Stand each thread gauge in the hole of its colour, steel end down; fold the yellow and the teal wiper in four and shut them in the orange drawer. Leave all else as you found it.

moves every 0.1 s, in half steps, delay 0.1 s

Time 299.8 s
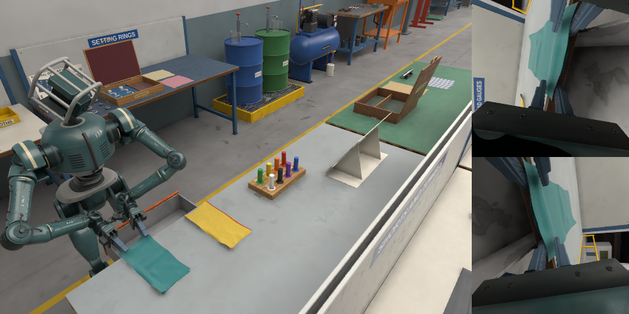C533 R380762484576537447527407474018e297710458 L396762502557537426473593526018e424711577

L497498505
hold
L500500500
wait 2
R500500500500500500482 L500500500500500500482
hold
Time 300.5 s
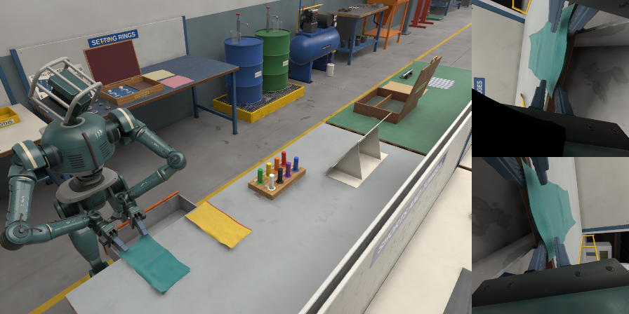C533 R380762484576537447527407474017e297709458 L396761503557537426473593526018e424711577

hold
hold
hold
hold
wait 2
R498488502503498504500 L500486500503498504500
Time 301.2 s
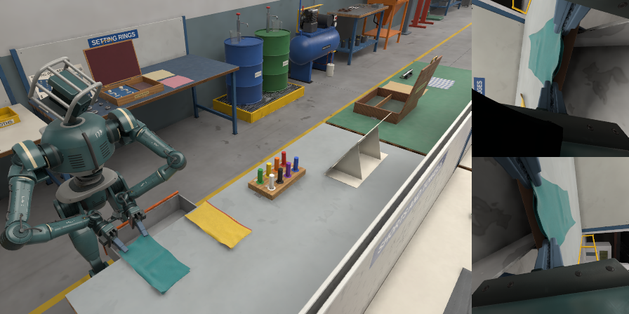C533 R380762484576537447527407474003e297709458 L396761503557537426473593526002e424711577

R497474505507496507500e496470486 L500472502507496507500
R496466503509496509500 L498464502509496509500
R496466503510496511500 L498466502509496509500
R497466505510496511500 L500468500508496511500
R497466505510496511500 L500466502508496511500
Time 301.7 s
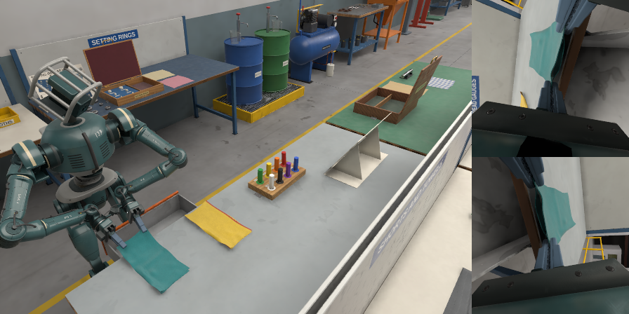C533 R379755485575545452534411469003e296703455 L395754504556545431466589531002e426708577

R499460504510500511500 L501458504510496511500
R499452506512502512500 L499452506512498512500e514464500
R497448508512502514500 L499448506514500514500
R495448509514500514500e503448490 L499446508514502514500
R497450508514500514500e505452493 L497446508512500514500
